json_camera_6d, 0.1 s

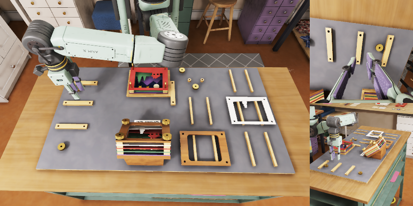R -296 -44 695, 2 52 86, -8 -85 52, 28. Base. Camera 1508, -2 -53 -85
{"arm": {"position": [-0.296, -0.044, 0.695], "rotation": [-0.996, 0.085, -0.024, -0.085, -0.852, 0.517], "gripper": 0.028}, "base": [0.000, 0.000, 0.000]}

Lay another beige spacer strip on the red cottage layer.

{"arm": {"position": [-0.312, -0.026, 0.706], "rotation": [-1.000, -0.009, 0.023, 0.020, -0.848, 0.530], "gripper": 0.028}, "base": [0.000, 0.000, 0.000]}
